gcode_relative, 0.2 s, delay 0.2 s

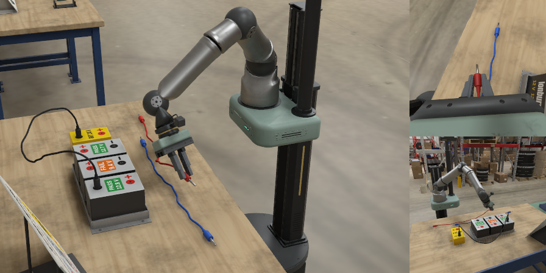R 484 447 933, -22 54 -81, 92 39 0, 16. Base. Camera 938 1844 1824, -31 -83 -46, -94 34 0

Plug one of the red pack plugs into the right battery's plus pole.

G91 G1 X40.8 Y-33.7 Z26.7 A-10.9 B-5.8 C4.1 S0.5
